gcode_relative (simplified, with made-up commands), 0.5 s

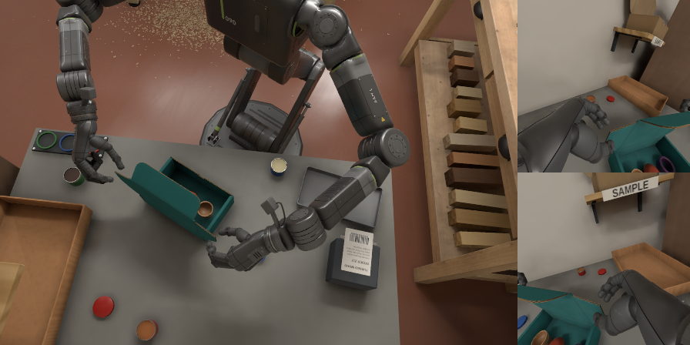R 592 -37 172, -1 76 -64, 100 3 2, 26, tips 15 26 125, 23 67 125, 6 67 125, -10 40 66, -21 39 60. L 581 282 172, 3 -76 -65, -100 -3 -2, 26, tips 15 -26 125, 24 -67 125, 6 -68 125, -10 -40 66, -22 -39 60. Base. Camera 686 425 1009, -34 -18 -92, -56 82 4

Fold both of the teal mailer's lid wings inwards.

T1 G91 G1 X-1.6 Y19.9 Z-0.1 A0.0 B0.0 C0.0 S14.0
T1 M100 (thumb) 0.0 7.4 0.0
T1 M100 (index) 0.0 -6.4 0.0
T1 M100 (middle) 0.0 -4.2 0.0
T2 G91 G1 X0.4 Y-20.2 Z0.0 A0.0 B0.0 C0.0 S13.8
T2 M100 (thumb) 0.0 -7.5 0.6
T2 M100 (index) 0.1 6.3 0.1
T2 M100 (middle) 0.0 6.6 0.6
